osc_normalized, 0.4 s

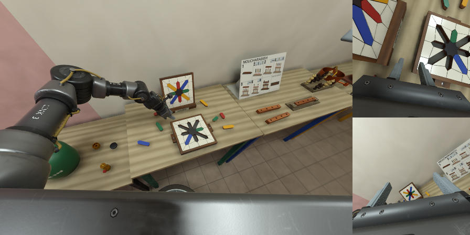R 421 -413 1367, 95 26 -16, 18 -90 -41, 110. L 596 38 874, 20 -48 -85, -92 -39 0, 40. Base. Head 1 53. Camera 124 1 1486, 60 1 -80, 2 -100 0

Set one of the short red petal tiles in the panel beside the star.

[0.000, 0.000, 0.000, 0.000, 0.000, 0.000, -1.00, 0.234, 0.511, -0.081, -0.122, -0.060, 0.043, 0.28, 0.000, 0.000, 0.000, 0.000, 0.000]
